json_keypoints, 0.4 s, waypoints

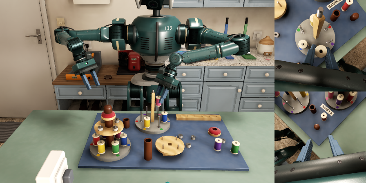R 382 -313 190, 27 39 -88, 82 -57 0, 45. L 397 3 122, 32 -38 -87, -76 -64 0, 26. Base. Camera 1435 -66 643, -91 -3 -42, -3 100 -1
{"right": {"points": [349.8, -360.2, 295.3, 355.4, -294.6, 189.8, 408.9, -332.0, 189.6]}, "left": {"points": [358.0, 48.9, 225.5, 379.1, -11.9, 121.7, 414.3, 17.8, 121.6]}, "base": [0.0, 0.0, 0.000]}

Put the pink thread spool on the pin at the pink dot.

{"right": {"points": [350.2, -360.4, 295.4, 355.5, -294.7, 189.9, 409.1, -332.2, 189.5]}, "left": {"points": [358.9, 49.3, 213.0, 388.6, -3.7, 109.0, 404.4, 9.4, 108.9]}, "base": [0.2, -0.1, 0.000]}
